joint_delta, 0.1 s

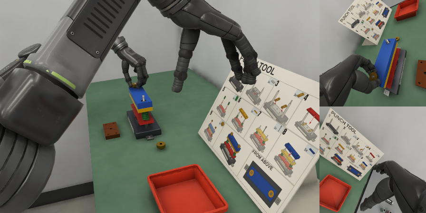R joints 130 31 -74 57 -102 98 -155, 614 -248 328, 0 0 -100, 100 0 0, 96, tips 15 -12 123, 21 106 124, 4 106 125, -13 107 122, -28 104 102. L joints 125 58 -99 75 116 -72 -27, 582 338 141, 0 0 -100, -72 69 0, 18, tips 21 -30 124, 24 -63 125, 5 -62 125, -10 -43 56, -22 -42 51. Torso joints 183. Base. Camera 420 -660 483, 22 89 -40, 96 -27 -7

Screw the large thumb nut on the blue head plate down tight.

R500499500499500500500500 L479482522452539459402484t488474489i498515495m500511495r500500500l500500500 B500500500
